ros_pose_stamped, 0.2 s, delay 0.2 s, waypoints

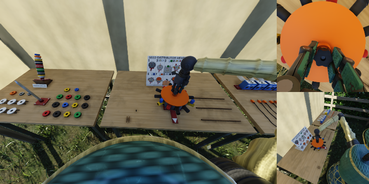R 596 -330 972, 0 0 -100, 30 -95 0, 33. Base. Head -4 48. Camera 129 -6 1495, 67 -4 -74, -6 -100 0
pose: {position: {x: 0.5957, y: -0.3303, z: 0.9725}, orientation: {x: -0.989, y: -0.151, z: -0.001, w: 0.000}}
gripper: {position: 0.0334}
base: {forward: 0.0000, left: 0.0000, turn_left: 0.000}
head: {pan: -0.064, tilt: 0.838}

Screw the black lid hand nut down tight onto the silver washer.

pose: {position: {x: 0.5957, y: -0.3321, z: 0.9733}, orientation: {x: -0.966, y: 0.259, z: 0.000, w: 0.000}}
gripper: {position: 0.0230}
